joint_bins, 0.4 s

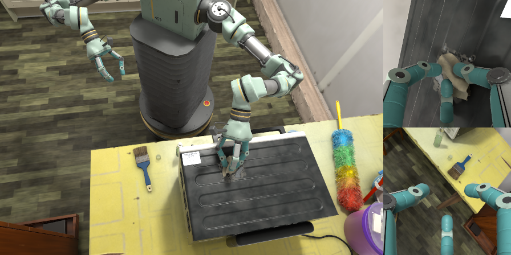R joints 66 44 -54 131 -125 79 -95, 440 -40 264, 29 71 -64, 91 -41 -5, 55, tips 0 -36 147, 31 18 147, -31 18 147. L joints 67 73 -43 106 -157 100 -104, 564 526 329, 70 28 -66, 3 -93 -37, 18, tips 0 18 145, 15 -8 144, -14 -9 144. Torso joints 251. Camera 867 502 1068, -43 -18 -89, -49 87 6

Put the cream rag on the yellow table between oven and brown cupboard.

128 128 128 127 128 128 127 100 128 128 128 128 128 128 128 128 128 127 127 130 110 136 114 115 33 128 130 129 131 126 130 125 126 129 128
